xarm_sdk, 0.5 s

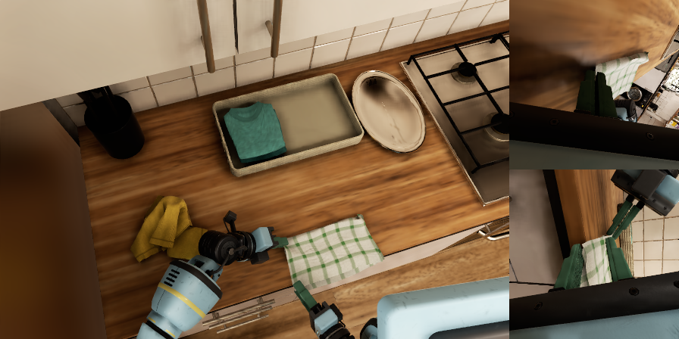R 389 228 927, 82 50 -27, 22 15 96, 31. L 508 267 932, 21 -74 -64, 17 -62 76, 2. Base. Camera 248 348 1944, 42 -1 -91, -2 -100 1
right.set_servo_cartesian([389.1, 228.3, 926.7, 105.6, 0.7, 121.5])
right.set_gripper_position(236)
left.set_servo_cartesian([507.9, 266.6, 931.5, 130.1, 0.0, 15.7])
left.set_gripper_position(16)
base.move(0.0, 0.0, 0.0)

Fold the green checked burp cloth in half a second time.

right.set_servo_cartesian([394.5, 229.7, 926.8, 105.6, 0.6, 121.6])
left.set_servo_cartesian([508.1, 266.6, 931.2, 130.2, 0.0, 15.7])
left.set_gripper_position(0)
base.move(0.1, 0.0, 0.0)
